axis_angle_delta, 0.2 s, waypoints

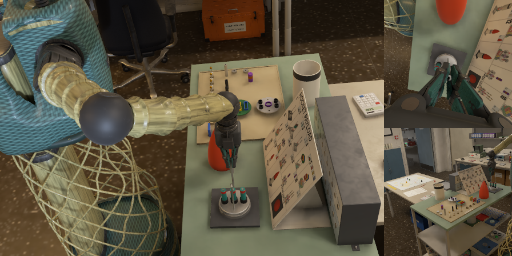R 555 -403 216, -1 0 -100, 98 -21 -1, 7. Base. Camera 419 -1479 1349, 2 74 -67, 98 -14 -13

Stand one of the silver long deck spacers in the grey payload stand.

position: 0.0 0.0 -3.9; rotation: 0.18 -0.98 0.07 0.2; gripper: 0.0
base: 0.0 0.0 0.0
